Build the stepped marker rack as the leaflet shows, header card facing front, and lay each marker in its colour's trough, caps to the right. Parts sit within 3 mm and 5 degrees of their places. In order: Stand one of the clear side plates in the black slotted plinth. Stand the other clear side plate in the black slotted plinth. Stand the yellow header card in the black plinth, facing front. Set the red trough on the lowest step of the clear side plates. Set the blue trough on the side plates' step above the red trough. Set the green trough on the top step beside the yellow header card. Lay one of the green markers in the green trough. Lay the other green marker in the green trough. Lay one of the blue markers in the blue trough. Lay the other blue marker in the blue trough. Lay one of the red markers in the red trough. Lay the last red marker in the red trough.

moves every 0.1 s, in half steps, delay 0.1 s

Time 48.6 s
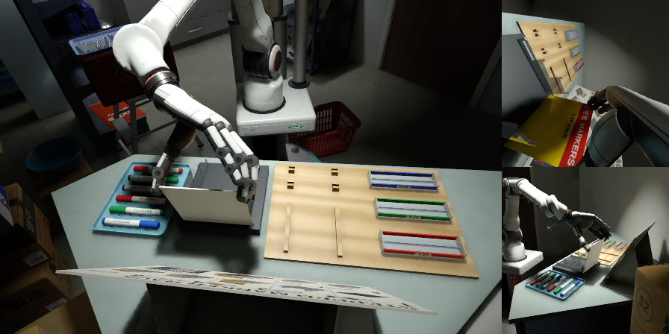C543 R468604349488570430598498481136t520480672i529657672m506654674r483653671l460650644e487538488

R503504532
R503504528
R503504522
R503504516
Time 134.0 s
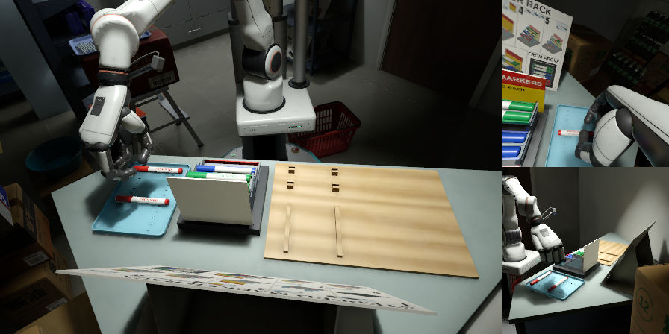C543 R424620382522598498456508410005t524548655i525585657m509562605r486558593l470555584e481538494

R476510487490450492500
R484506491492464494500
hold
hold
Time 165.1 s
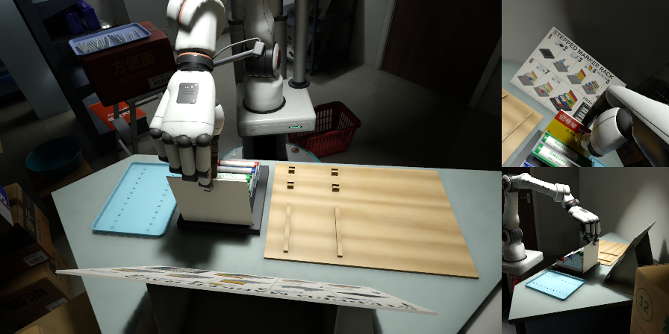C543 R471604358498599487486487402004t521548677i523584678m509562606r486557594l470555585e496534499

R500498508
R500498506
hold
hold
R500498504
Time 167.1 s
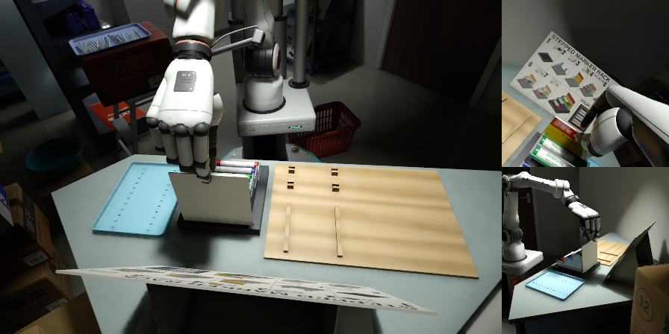C543 R471597358498599487486487402004t521548677i523584678m509562606r486557594l470555585e496534499

R500496502
hold
hold
R471498533502500496500t500494500i499506500
R440500568504500492500t500489500i499512500
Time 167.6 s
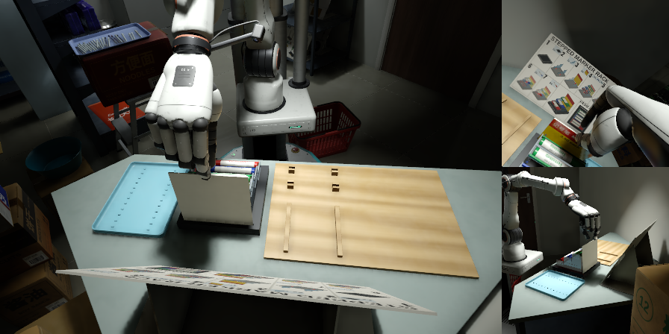C543 R470596358498599487486487402004t521548677i523584678m509562606r486557594l470555585e497534499

R421500591506500490500t500487500i499513500
R414502597508500490500
R412502599508500490500
R412500601510500490500
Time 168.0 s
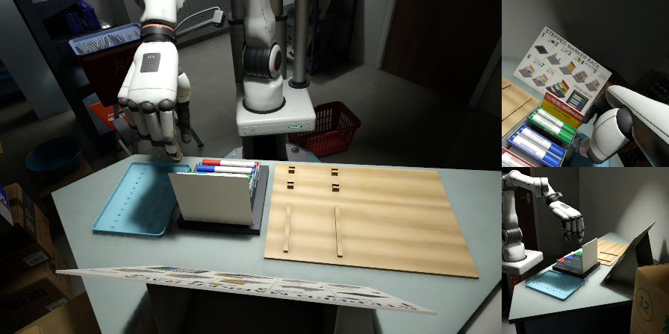C543 R453597378505599491485492401023t521535677i522597678m509562606r486557594l470555585e496533508

R418502597510500492500
R421502589510500492500
R437502572510498492500
R454502554
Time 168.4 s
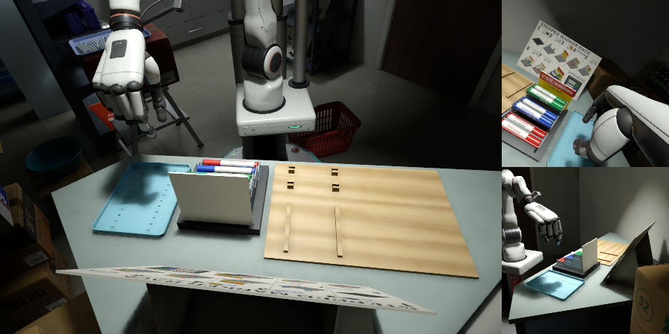C543 R436597398512599495485497401024t521535677i522598678m509562606r486557594l470555585e496532513

R475502529506500498500
hold
hold
hold
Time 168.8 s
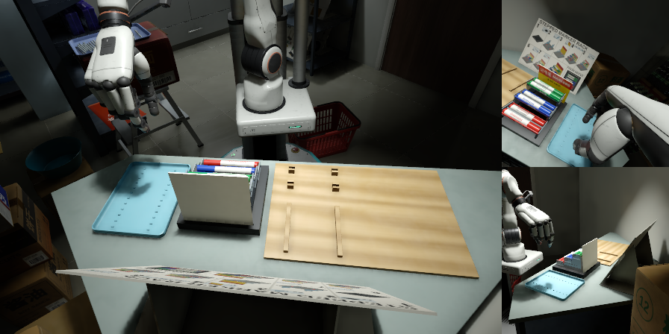C543 R432598404514599498486500401024t521535677i522598678m509562606r486557594l470555585e495532512

hold
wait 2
R502500500
hold
hold
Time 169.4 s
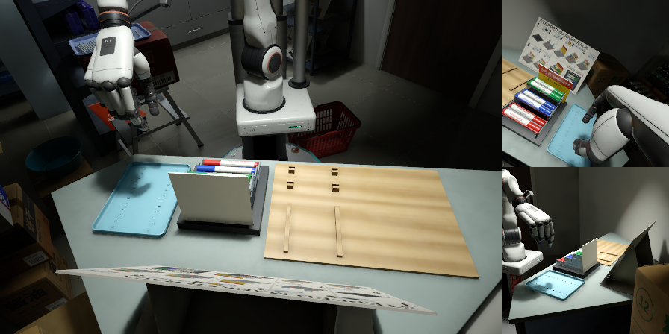C543 R432598403514599498486500401024t521535677i522598678m509562606r486557594l470555585e495532512

hold
hold
hold
hold
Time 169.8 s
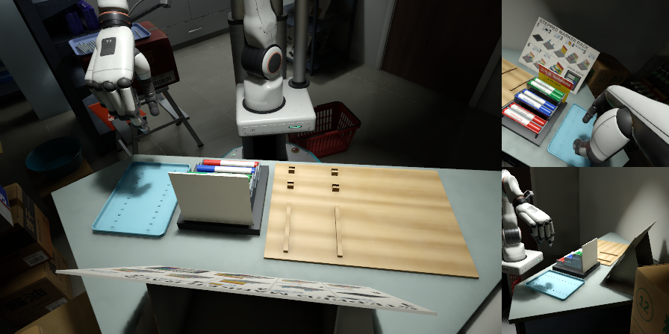C543 R432598403514599498486500401024t521535677i522598678m509562606r486557594l470555585e495532512

hold
hold
hold
hold
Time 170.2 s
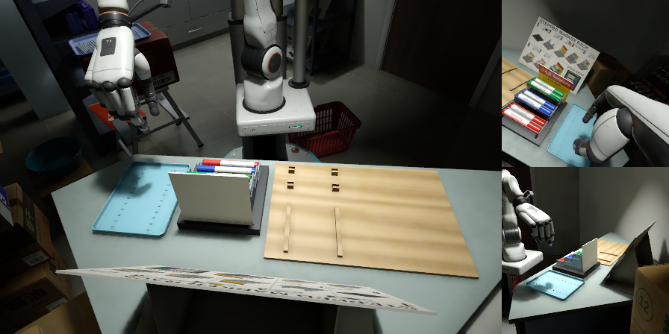C543 R432598403514599498486500401024t521535677i522598678m509562606r486557594l470555585e495532512

done
